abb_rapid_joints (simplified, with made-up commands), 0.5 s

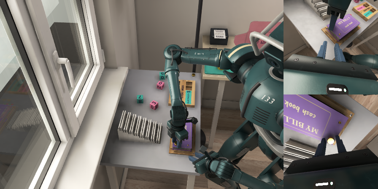R joints 86 39 -113 114 -104 68 -115, 378 -142 41, 1 0 -100, -23 97 0, 31. L joints -3 13 -26 122 -132 71 -42, 341 -23 70, 21 -80 -57, -97 -26 0, 25. Torso joints 353. Base. Camera 730 650 1161, -17 -72 -68, -96 28 -5
T_ROB_R: MoveAbsJ [86.1,38.8,-113.4,113.7,-104.3,67.6,-115.2], v10, fine, tool0;
T_ROB_R: g_MoveTo 31.4;
T_ROB_L: MoveAbsJ [-2.8,12.6,-26.2,122.0,-132.3,71.0,-41.6], v10, fine, tool0;
T_ROB_L: g_MoveTo 25.0;
Set_torso [352.6];
Set_base [0.0,0.0,0.0];

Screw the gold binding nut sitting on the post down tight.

T_ROB_R: MoveAbsJ [89.3,37.4,-117.2,113.9,-103.1,65.3,-159.2], v40, fine, tool0;
T_ROB_R: g_MoveTo 10.4;
T_ROB_L: MoveAbsJ [-2.7,12.6,-26.2,122.1,-132.4,71.1,-41.5], v10, fine, tool0;
Set_base [-0.1,-0.1,0.0];
